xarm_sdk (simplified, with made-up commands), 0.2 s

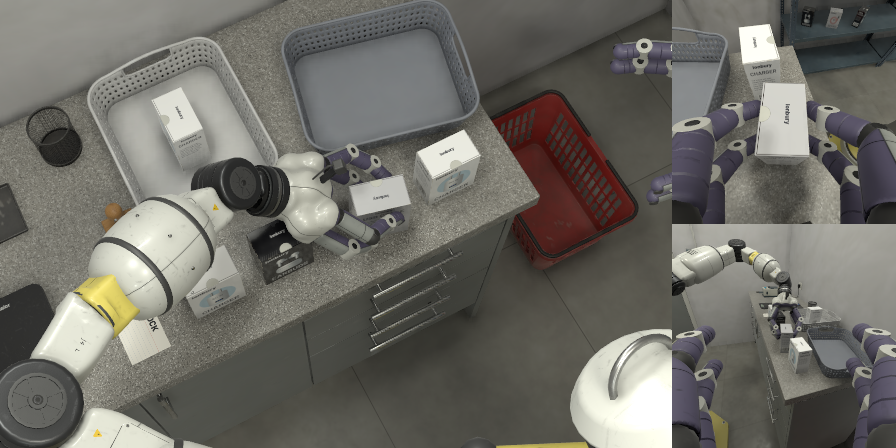R 688 -118 307, -11 98 -18, 99 13 7, 202, tips 29 -117 235, 29 116 235, -29 116 235, -29 -116 235. L 657 310 85, 15 -73 -67, -98 -21 0, 56, tips 29 40 235, 29 -42 235, -29 -43 235, -29 39 235. Camera -51 389 1778, 37 0 -93, -4 -100 -1
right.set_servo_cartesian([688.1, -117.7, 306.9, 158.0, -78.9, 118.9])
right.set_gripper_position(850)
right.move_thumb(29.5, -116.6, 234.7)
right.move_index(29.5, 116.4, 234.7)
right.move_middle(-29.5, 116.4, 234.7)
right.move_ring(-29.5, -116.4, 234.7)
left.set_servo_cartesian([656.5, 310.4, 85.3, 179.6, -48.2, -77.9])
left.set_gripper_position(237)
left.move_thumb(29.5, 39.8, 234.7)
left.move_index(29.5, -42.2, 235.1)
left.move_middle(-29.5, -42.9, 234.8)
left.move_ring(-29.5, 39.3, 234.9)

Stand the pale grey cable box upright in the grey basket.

right.set_servo_cartesian([688.1, -117.7, 307.0, 158.0, -78.9, 118.9])
left.set_servo_cartesian([656.4, 310.4, 114.4, 179.7, -48.2, -77.9])
left.set_gripper_position(166)
left.move_thumb(29.5, 32.0, 231.9)
left.move_index(29.5, -29.7, 231.2)
left.move_middle(-29.5, -31.6, 231.8)
left.move_ring(-29.5, 28.4, 231.4)
